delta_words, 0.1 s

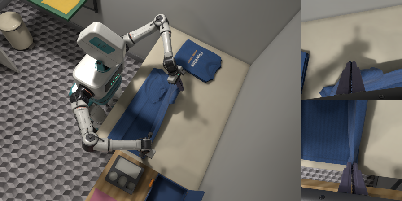R 93 1562 302, 0 100 0, 87 0 -48, 4. L 347 1448 733, 46 85 -26, -49 0 -87, 3. Base. Camera 2405, 8 91 40, 100 -9 0

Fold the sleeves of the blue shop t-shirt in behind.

R left 1 down 1 away 1 tipaway 0 close 4 L left 4 down 6 away 2 tipaway 0 close 3
